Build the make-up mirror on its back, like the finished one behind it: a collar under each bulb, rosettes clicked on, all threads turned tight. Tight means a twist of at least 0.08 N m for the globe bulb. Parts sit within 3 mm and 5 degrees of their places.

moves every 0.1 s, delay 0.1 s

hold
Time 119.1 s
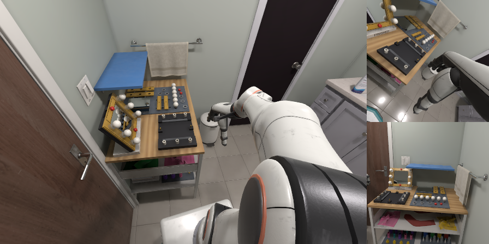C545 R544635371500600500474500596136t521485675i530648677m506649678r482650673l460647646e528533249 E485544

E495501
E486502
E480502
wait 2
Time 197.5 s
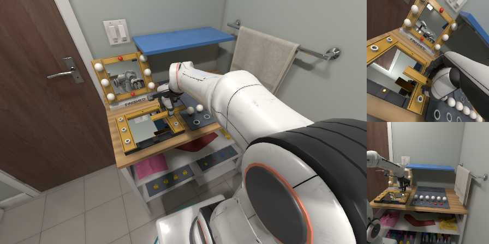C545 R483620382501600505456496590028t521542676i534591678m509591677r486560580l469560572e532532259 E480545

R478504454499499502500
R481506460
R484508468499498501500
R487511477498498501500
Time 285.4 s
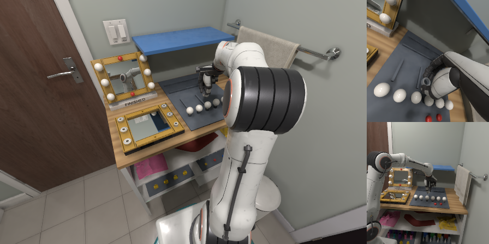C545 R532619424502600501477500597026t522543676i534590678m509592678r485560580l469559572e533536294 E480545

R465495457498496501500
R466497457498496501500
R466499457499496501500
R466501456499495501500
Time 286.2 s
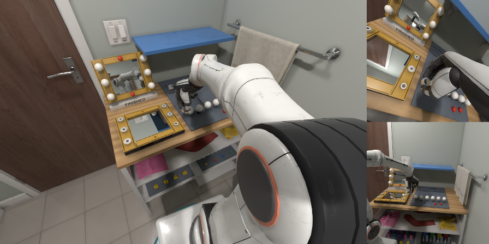C545 R503618388501600500465500594026t522543676i534590678m509592678r485560579l469559572e530532260 E480545

R486508480499497501500
R491508488
R495506493
R498504496
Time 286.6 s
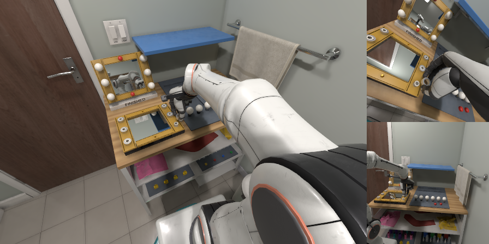C545 R497622380501600500462500593026t522543676i534590678m509592678r485560579l469559572e532533253 E480545

R499502499499499501500
R500500500
hold
hold
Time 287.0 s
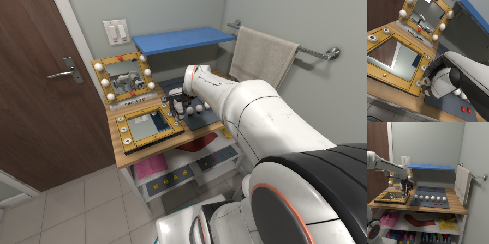C545 R497623379500600499461501592026t522543676i534590678m509592678r485560579l469559572e532533253 E480545

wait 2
Rt499507498r500501500
hold
R501500501
hold
R501500500
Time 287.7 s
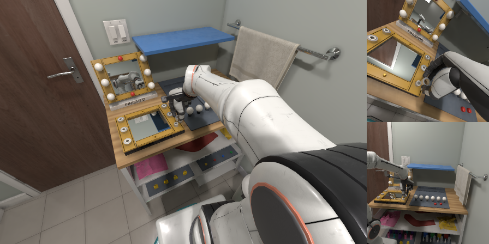C545 R497623379500600499461501592026t521543676i534590678m509592678r486561580l469559572e532533253 E480545

hold
hold
R495501498497500498500
R491504497493500497500
R491506498492500496500
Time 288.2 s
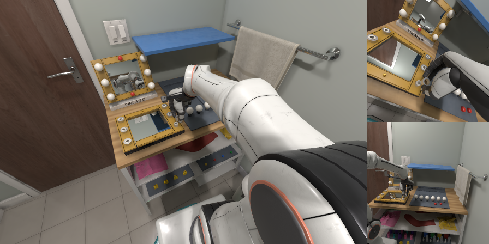C545 R496623379501600497461503592026t521543676i534590678m509592678r486561580l469559572e532533254 E480545

R493506499492500496500
R495505499493500497500
R498505500495500498500
R500505500
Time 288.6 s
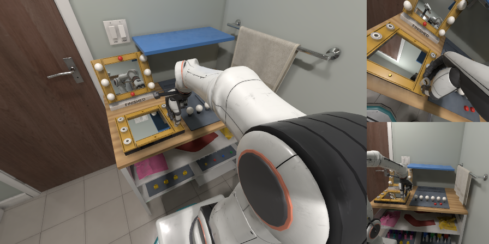C545 R493626378507599485462517591026t521543676i534590678m509592678r486561580l469559572e530532263 E480545

R501504500
R501502499i500499500m499493497
R501501498
R501501497501500501500
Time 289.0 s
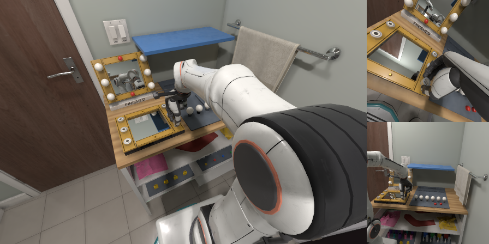C545 R493628378507598484462518591026t521543676i534590678m509592678r486561580l469559572e530532263 E480545

R501501497502500501500
R501501497505500502500
R502500497508500504500
R503501496509500504500
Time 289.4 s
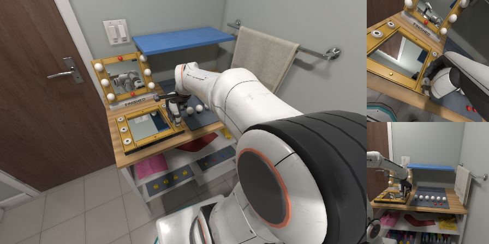C545 R493628377505599489462512592026t521543676i534590678m508591678r486561580l469559572e532532258 E480545

R502502497509500504500
R501504498506500502500
R501506499
hold
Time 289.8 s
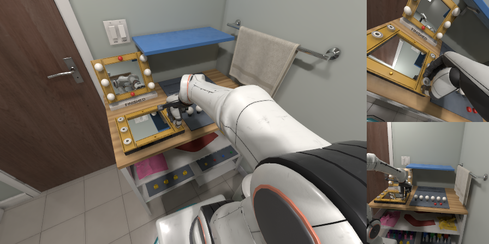C545 R494630376501600500461501592026t522543676i534590678m508591678r486561580l469559572e533533253 E480545

hold
hold
Rt499505499m500496499
Rt500502500i500499500m500498500
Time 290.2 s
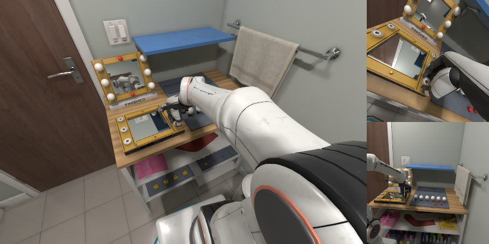C545 R494631376501600499461501592026t522543676i534590678m508591678r486561580l469559572e533533253 E480545

Rt500499500i500501500m500501500
Rt500499500i500502500
Rt500498500i500503500m500502500
Rt500498500i500503500m500502500
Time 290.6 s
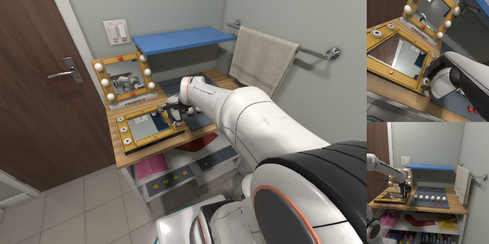C545 R494631376501600499461501592029t522542677i534591678m508593678r486561580l469559572e533533253 E480545

R500500500t500497500m500503500
Rt500498500i500503500m500501500r500499502l501498504
Rr500497509l500498504
Rt500499500r500499507l501497508
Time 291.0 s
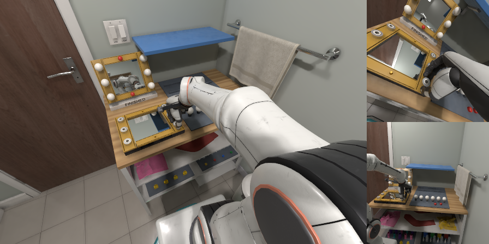C545 R494631376501600499461501592035t521539677i534595678m508595678r486560581l469558574e533533253 E480545

R501498500t500503500i500496500m501497500r500498511l501498509
R501493500500501501500i499497499m501498499r500499507
R502488501499502501500t500507499i499496499m500497499r500499501l501500501
R504488502499505501500t500501500i500499500m500499500r500500501l500500501
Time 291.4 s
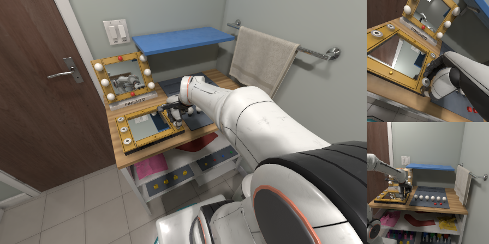C545 R494629377500600499462501593030t522541677i533592678m509593678r486557593l470555584e533533252 E480545

R506490503499507501500t500503499i500498500m500498500r500500499l501500500
R511490505498510501500t500499500i500501500m500501500r500500502l500500502
R516489508497514501500t500498500i500501500m500500501
R521490509497516500500m500500501
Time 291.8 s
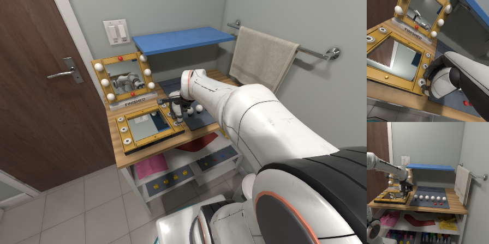C545 R497624378498600497475503597026t522544676i533591678m509592677r486557593l470555584e532533252 E480545

R524492510497517500500
R525493511497518500500
R526495512497519499500
R527496512498519499500
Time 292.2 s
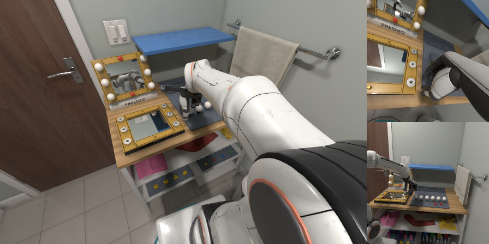C545 R507621383495600493501507600029t521542676i533592678m509591678r486557594l469555585e531532255 E480545

R527497512498518499500
R527498512498518498500
R526499513498518498500
R525500513498519498500
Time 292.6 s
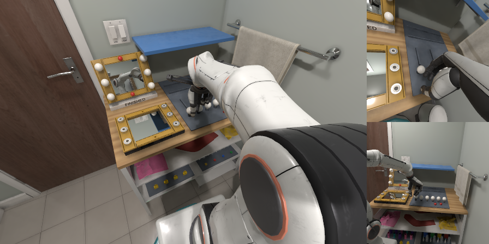C545 R519620388493599491529511595029t521542676i533592678m509591678r486557594l469555585e530532261 E480545

R525501512498519498500
R525501512499518498500
R525501512499518498500
R525502512499519497500
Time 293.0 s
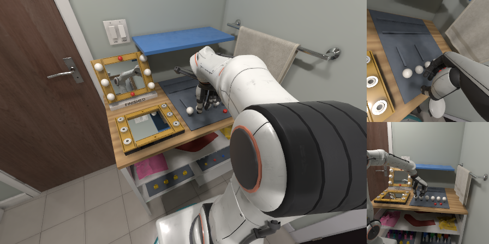C545 R530620393491599491555512583029t521542676i533592678m509591678r486557594l469555585e529532269 E480545

R524503512499518497500
R523503512500518498500
R522504511500518498500
R522504510500518497500
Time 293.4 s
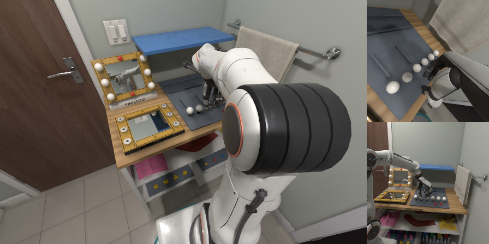C545 R540621399491599493576512564029t521542676i533592678m509591678r486557594l469555585e529533279 E480545

R523504510500519497500
R522504510500519497500
R521505510500518497500
R520506509500518497500
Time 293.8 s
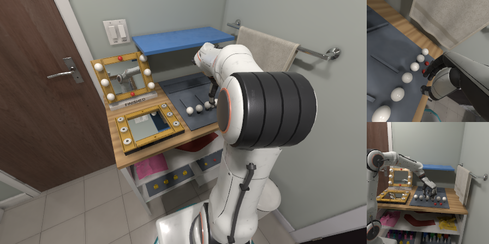C545 R550623404492600495591509540029t521542676i533592678m509591678r486557594l469555585e529535289 E480545

R520506508501518497500
R519507508501518497500
R517507507501518497500
R514508506501516497500
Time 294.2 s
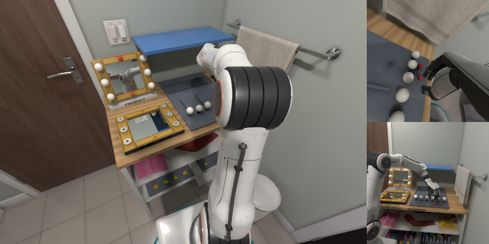C545 R558625407495600498599506516029t521542676i533592678m509591678r486557594l469555585e529537297 E480545

R511507504500514497500
R508507503500512498500
R505506501501509498500
R503503500501505498500
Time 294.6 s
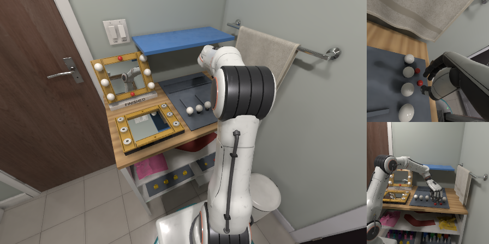C545 R563629410498600500600502492029t521542676i533592678m509591678r486557594l469555585e530542307 E480545

R501501500500503499500
R500500500
R500500499
R500500498500500500500
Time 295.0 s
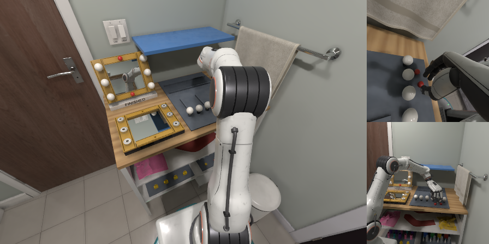C545 R564630410499600500599501487029t521542676i533592678m509591678r486557594l469555585e530543308 E480545

hold
hold
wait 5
R498506501
R497513504
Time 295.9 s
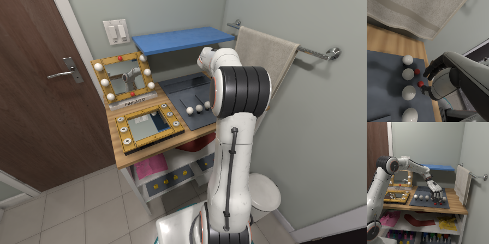C545 R564631410499600500599501487029t521542676i533592678m509591678r486557594l469555585e530543309 E480545

R498514503
R500510500
R500508499
R500507499
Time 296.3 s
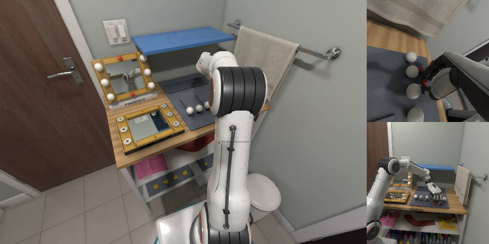C545 R563636411499600500599501487029t521542676i533592678m509591678r486557594l469555585e530544311 E480545

R500504499
hold
hold
Rt500504500i500496500m500495499
hold
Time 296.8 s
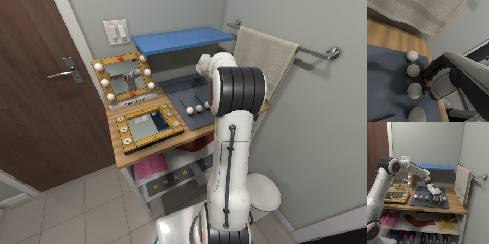C545 R563638411499600500599501487027t521542676i534591678m509590678r486557594l469555585e530544311 E480545

Ri500496501
Rt500503500i500496500m500498500
Rt500501500i500499500l501500499
Rt500505499i500497499m500497499r500500497l501501497
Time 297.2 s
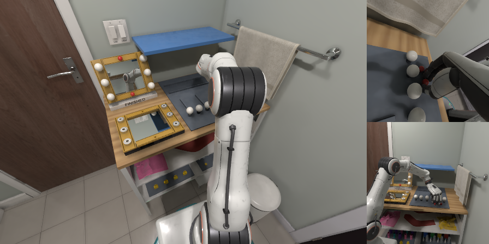C545 R563638411500600500599500487020t522546676i534587678m509586678r486557594l470555585e530544311 E480545

Rt500508498i499497498m500495498r500500496l501501496
Rt500505499i500498499m500497499r500500496l501501496
Ri500499500m500496499r500500496l501501496
Rt500504499r500500496
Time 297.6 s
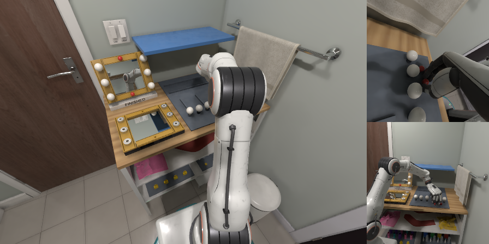C545 R563638411499600500599501487017t522547676i534586678m509586678r486557589l470557580e530544311 E480545

Rr500501496l500501497
Rt500505499i500498500r500501496l500501497
hold
R500497499t500504499i500499500r499501497l500501497
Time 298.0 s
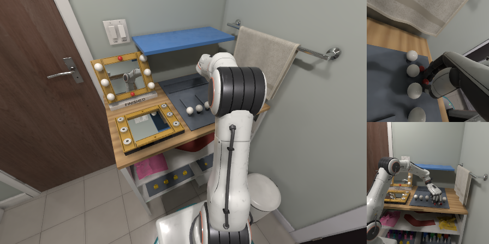C545 R563638411499600500599501487017t522547676i534586678m509585678r486558584l470558576e530544311 E480545

R499493499t499503499r499502498
R498488497500499500500l501500500
R495485495500498500500t499503499i500500499r500501501l501499502
R489483492500497500500m500498499r500500502
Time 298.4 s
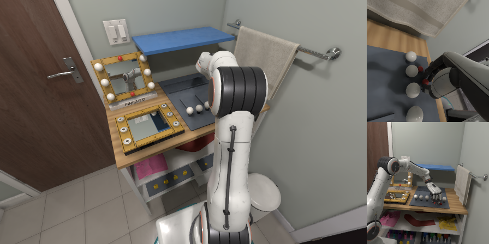C545 R562635411499600500599501488017t522547676i534585678m509585678r486560582l470559574e529544310 E480545

R481479488500496500500i500501500r500499502l500499502
R471476485499494500500t500503499i499500500r500499502
R461475485499493500500l501499501
R455478487499492501500
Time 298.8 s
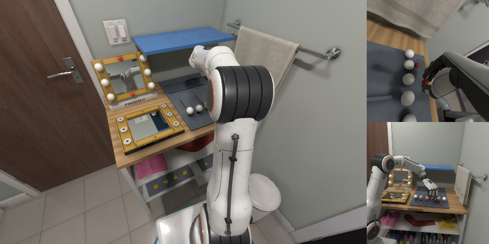C545 R550624405500600499600500497018t522547676i533586678m509586678r486558585l469557577e526539300 E480545

R451482490499492501500
R449486493499493501500
R447490496500493501500
R447493497500492501500
